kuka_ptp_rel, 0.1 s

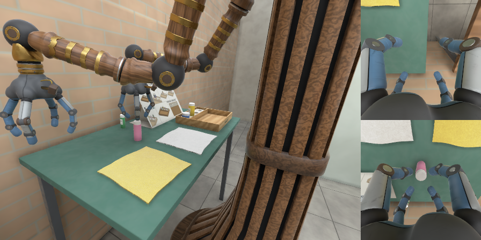R joints 26 34 -88 98 34 -98 21, 516 56 140, 0 -1 -100, 70 71 0, 64, tips 0 -42 179, 42 0 179, 0 42 178, -42 0 179. L joints -30 19 62 99 -17 -108 -81, 580 421 160, 0 0 -100, -70 71 0, 130, tips 0 75 179, 74 0 179, 0 -75 179, -74 0 179. Torso joints 595. Base. Camera -61 654 378, 46 -83 -31, -87 -49 4

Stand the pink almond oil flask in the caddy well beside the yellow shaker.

R: PTP_REL {A1 0.22, A2 -0.28, A3 -0.19, A4 -0.52, A5 -0.18, A6 0.72, A7 -0.38}
R: SET_index({index_x -1.0, index_y 0.0, index_z 0.2})
R: SET_ring({ring_x 0.9, ring_y 0.0, ring_z 0.0})
L: GRIP(130.1)
